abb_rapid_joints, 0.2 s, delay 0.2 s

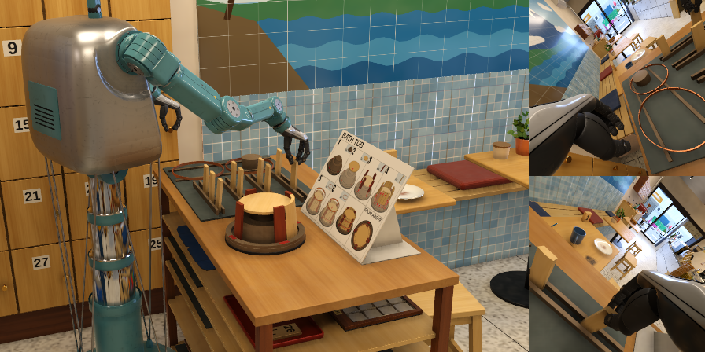R joints 45 13 -36 53 6 -62 49, 613 -237 122, -3 1 -100, 92 -38 -4, 7, tips 15 33 124, 21 54 126, 4 56 125. L joints 29 55 -49 111 31 -59 44, 450 266 176, 0 0 -100, -99 15 0, 20, tips 15 -29 125, 21 -64 126, 4 -64 125. Torso joints 499. Base. Camera -1007 -1823 864, 64 69 -33, 73 -68 -1
T_ROB_R: MoveAbsJ [44.9,12.5,-35.9,53.1,6.4,-62.1,48.8], vmax, fine, tool0;
T_ROB_R: g_MoveTo 7.2;
T_ROB_R: Set_thumb [15.0,33.1,124.3];
T_ROB_R: Set_index [21.2,54.2,125.5];
T_ROB_R: Set_middle [3.8,56.2,125.0];
T_ROB_L: MoveAbsJ [29.0,54.6,-49.0,111.2,31.0,-58.9,43.7], vmax, fine, tool0;
T_ROB_L: g_MoveTo 19.7;
T_ROB_L: Set_thumb [15.0,-29.4,124.8];
T_ROB_L: Set_index [20.9,-64.1,125.5];
T_ROB_L: Set_middle [3.8,-64.1,125.4];
Set_torso [499.3];
Set_base [0.0,0.0,0.0];

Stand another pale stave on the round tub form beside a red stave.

T_ROB_R: MoveAbsJ [46.4,16.1,-33.8,66.7,10.0,-74.2,44.4], vmax, fine, tool0;
T_ROB_R: g_MoveTo 0.0;
T_ROB_R: Set_thumb [16.6,48.6,119.6];
T_ROB_R: Set_index [20.2,45.1,122.0];
T_ROB_R: Set_middle [4.7,51.3,123.0];
T_ROB_L: Set_thumb [15.1,-29.1,124.9];
T_ROB_L: Set_index [20.9,-64.3,125.5];
T_ROB_L: Set_middle [3.8,-63.9,125.4];
Set_base [-0.1,-0.2,0.0];
